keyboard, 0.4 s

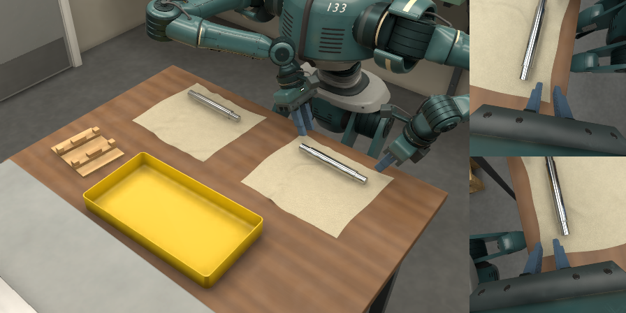R 184 807 1043, 32 90 -29, -67 0 -75, 22. L 353 804 906, -32 90 29, 66 -1 75, 22. Base. Camera 1697, 0 65 76, 100 0 0

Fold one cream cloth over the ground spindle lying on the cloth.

R> f3 w1 L> a1 f2
